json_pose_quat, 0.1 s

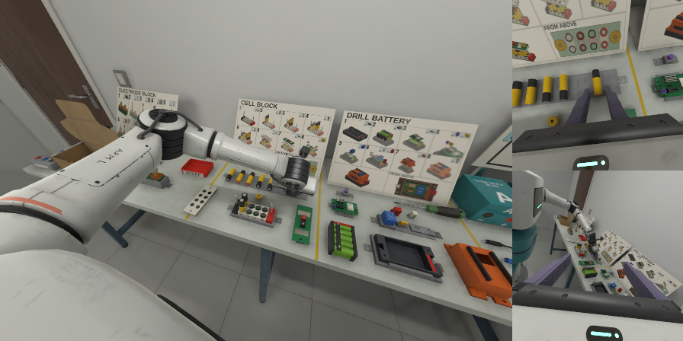R 309 -356 339, 44 87 -21, 89 -38 26, 128. L 613 121 37, 56 9 -82, 16 -99 0, 37. Base. Head 27 40. Camera 146 39 515, 68 35 -64, 46 -89 0
{"right": {"position": [0.309, -0.356, 0.339], "rotation": [0.255, -0.601, -0.494, -0.574], "gripper": 0.128}, "left": {"position": [0.613, 0.121, 0.037], "rotation": [0.025, -0.951, -0.078, -0.297], "gripper": 0.037}, "base": [0.000, 0.000, 0.000], "head": [0.473, 0.696]}

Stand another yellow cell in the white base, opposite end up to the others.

{"left": {"position": [0.617, 0.121, 0.028], "rotation": [0.025, -0.951, -0.077, -0.298]}, "head": [0.471, 0.697]}
